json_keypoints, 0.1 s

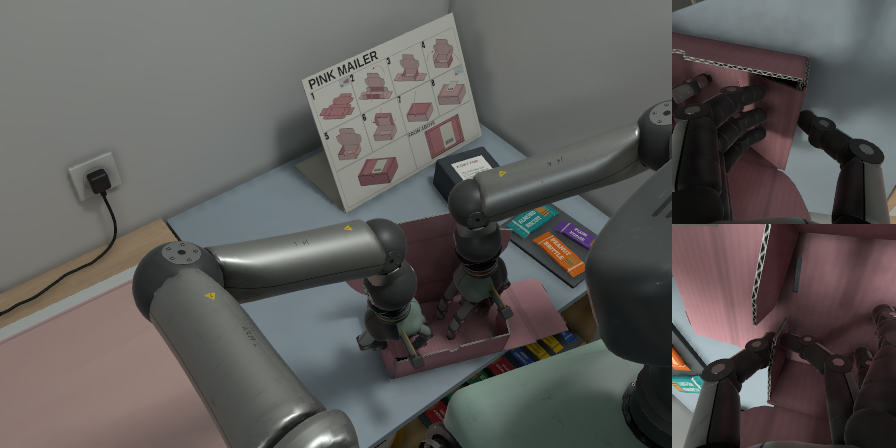R 509 -192 36, 6 -26 -96, -8 96 -27, 0, tips 0 -12 145, 23 84 142, 0 3 144, -23 79 144. L 475 8 70, 17 -17 -97, 4 99 -16, 28, tips 0 21 142, 23 -26 145, 0 -24 144, -23 -25 144. Base. Camera -78 323 1059, 63 -24 -74, -35 -94 0
{"right": {"points": [502.2, -160.4, 151.9, 510.1, -201.3, 39.0, 508.5, -182.1, 33.7], "thumb": [0.0, -11.9, 144.8], "index": [23.0, 84.2, 141.6], "middle": [0.0, 2.9, 144.5], "ring": [-23.0, 79.0, 144.3]}, "left": {"points": [455.3, 28.6, 186.2, 476.1, 31.9, 65.7, 474.3, -15.0, 73.5], "thumb": [0.0, 21.4, 141.5], "index": [23.0, -25.6, 145.0], "middle": [0.0, -23.9, 144.3], "ring": [-23.0, -24.7, 144.5]}, "base": [0.0, 0.0, 0.000]}

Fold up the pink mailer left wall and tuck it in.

{"right": {"points": [500.0, -157.6, 140.9, 506.7, -202.8, 29.4, 504.8, -183.8, 23.4], "thumb": [0.0, 13.9, 130.6], "index": [23.0, 78.5, 144.5], "middle": [0.0, -29.5, 121.8], "ring": [-23.0, 77.6, 145.0]}, "left": {"points": [453.7, 26.5, 186.1, 478.6, 20.6, 67.9, 476.3, -9.2, 72.8], "thumb": [0.0, 16.6, 141.6], "index": [23.0, -19.1, 144.4], "middle": [0.0, -20.7, 144.5], "ring": [-23.0, -21.4, 144.5]}}
